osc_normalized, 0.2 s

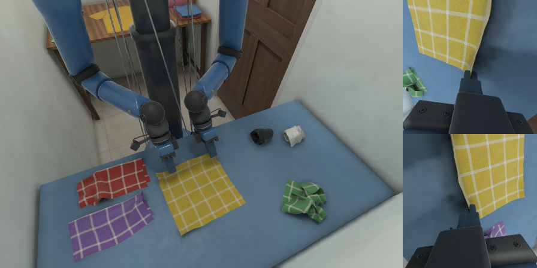R 349 -71 797, 43 8 -90, 90 8 43, 2. L 333 94 794, 41 17 -90, -90 -8 -43, 2. Base. Camera 694 -95 1444, -57 22 -79, 33 94 2

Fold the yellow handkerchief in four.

[0.081, 0.009, 0.087, -0.016, 0.107, 0.000, 1.00, 0.074, 0.007, 0.084, -0.004, 0.110, 0.015, 1.00, 0.000, 0.000, 0.000]
